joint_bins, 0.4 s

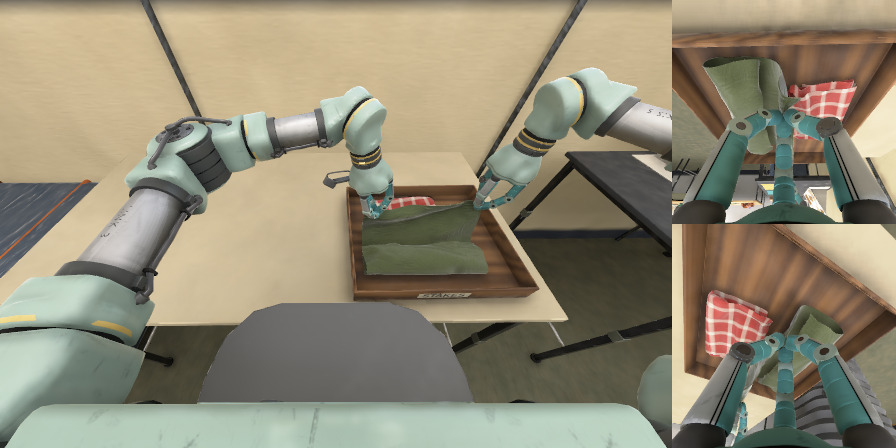R joints 105 60 -102 95 -111 104 2, 499 -363 140, 1 11 -99, -100 0 -1, 0, tips 0 -8 148, 4 6 147, -6 6 149. L joints 89 6 -84 87 -119 97 80, 490 -104 124, 0 -26 -97, 87 48 -13, 0, tips 0 9 147, 7 -6 148, -2 -2 146. Torso joints 281. Base. Head 0 50. Camera 104 -2 532, 64 0 -77, 0 -100 0

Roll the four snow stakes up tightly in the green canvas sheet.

136 155 131 172 124 137 143 11 128 128 128 128 128 128 128 128 128 127 131 131 166 122 132 161 2 128 128 128 128 128 128 128 128 128 128 128 128 128 128 128
